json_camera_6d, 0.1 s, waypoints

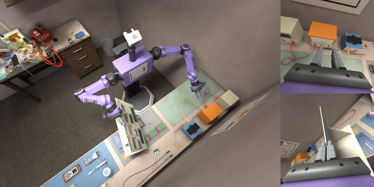R -126 215 984, 55 80 23, -81 45 39, 7. L 540 24 1220, 46 84 29, -83 53 -20, 30. Base. Camera 1363, -5 -43 -90
{"right": {"position": [-0.126, 0.215, 0.984], "rotation": [-0.206, 0.401, -0.893, -0.808, 0.446, 0.386], "gripper": 0.007}, "left": {"position": [0.540, 0.024, 1.220], "rotation": [0.324, 0.148, -0.935, -0.825, 0.528, -0.202], "gripper": 0.030}, "base": [0.000, 0.000, 0.000]}

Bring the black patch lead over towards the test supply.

{"right": {"position": [-0.129, 0.213, 0.984], "rotation": [-0.204, 0.396, -0.895, -0.804, 0.454, 0.384], "gripper": 0.000}, "left": {"position": [0.537, 0.023, 1.219], "rotation": [0.321, 0.147, -0.935, -0.827, 0.524, -0.202], "gripper": 0.030}, "base": [-0.017, 0.001, -0.071]}
